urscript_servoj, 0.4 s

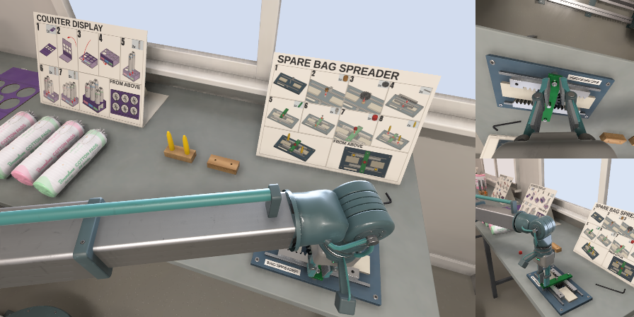R joints 67 90 225 225 0 -90 -80, 413 -835 58, 0 0 -100, -24 97 0, 17. Torso joints 591. Base. Camera 178 -721 617, 64 18 -75, 29 -96 2
servoj([1.1607, 1.5761, 0.225, 0.225, 0.0010, -1.5766, -1.4000])
rq_move(210)
set_torso([0.591])
set_base([0.000, 0.000, 0.0000])

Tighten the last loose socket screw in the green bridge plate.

servoj([1.1605, 1.5761, 0.225, 0.225, 0.0000, -1.5776, -2.4559])
